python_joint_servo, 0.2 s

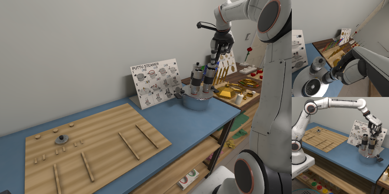R joints 43 20 74 -38 62 18, 547 -513 328, -1 -3 -100, 35 -94 3, 7, tips 21 52 176, 34 78 178, 9 82 178, -15 61 79, -31 60 72. Torso joints 527. Base. Camera 79 341 571, 70 -51 -50, -58 -82 2
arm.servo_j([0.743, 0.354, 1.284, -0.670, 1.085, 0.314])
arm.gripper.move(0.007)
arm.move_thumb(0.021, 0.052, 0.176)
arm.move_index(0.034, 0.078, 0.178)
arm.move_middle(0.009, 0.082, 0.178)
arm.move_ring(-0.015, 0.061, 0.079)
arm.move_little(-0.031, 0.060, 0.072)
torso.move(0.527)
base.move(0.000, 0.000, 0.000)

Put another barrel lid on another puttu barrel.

arm.servo_j([0.741, 0.347, 1.302, -0.674, 1.066, 0.332])
arm.gripper.move(0.000)
arm.move_thumb(0.020, 0.062, 0.173)
arm.move_index(0.032, 0.073, 0.176)
arm.move_middle(0.009, 0.075, 0.176)
